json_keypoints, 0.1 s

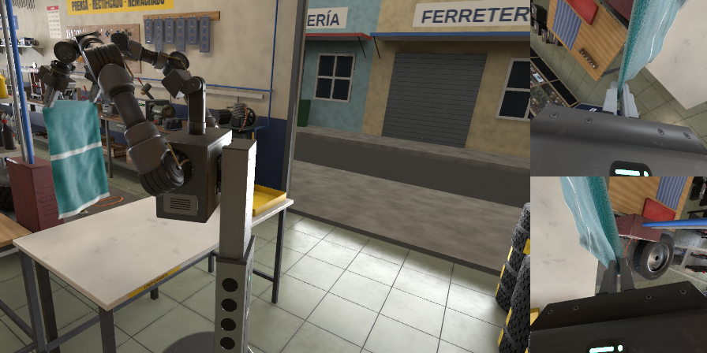R 598 -228 611, 47 1 -88, 88 1 47, 7. L 597 32 610, 47 0 -88, -88 0 -47, 7. Base. Camera -328 1151 757, 10 -95 -29, -99 -12 7
{"right": {"points": [542.4, -229.1, 717.0, 586.2, -228.0, 604.5, 610.3, -227.8, 617.1]}, "left": {"points": [540.8, 31.9, 716.4, 584.9, 31.6, 604.0, 608.8, 31.7, 616.6]}, "base": [0.0, 0.0, 0.000]}

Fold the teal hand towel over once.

{"right": {"points": [543.3, -229.8, 716.2, 586.9, -229.6, 603.5, 611.3, -229.4, 616.3]}, "left": {"points": [541.5, 32.9, 716.3, 585.4, 33.0, 603.7, 609.9, 33.1, 616.7]}}
